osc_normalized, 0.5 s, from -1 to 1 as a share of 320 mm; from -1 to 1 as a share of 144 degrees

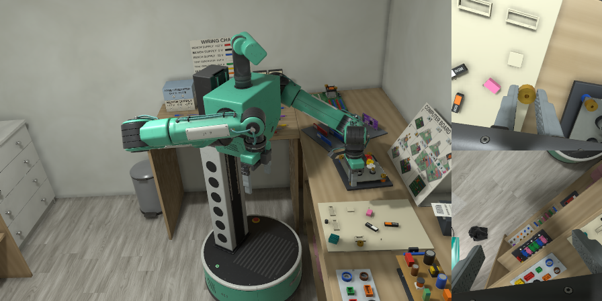R 383 -455 358, 0 0 -100, 0 100 0, 110. L 560 -37 134, 2 -1 -100, -58 82 -2, 22. Base. Camera 936 -1310 1085, -53 68 -51, 82 56 -11

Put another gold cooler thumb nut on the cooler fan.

[0.000, 0.000, 0.000, 0.000, 0.000, 0.000, -1.00, -0.210, 0.461, 0.002, 0.002, 0.001, 0.175, 0.70, 0.000, 0.000, 0.000]
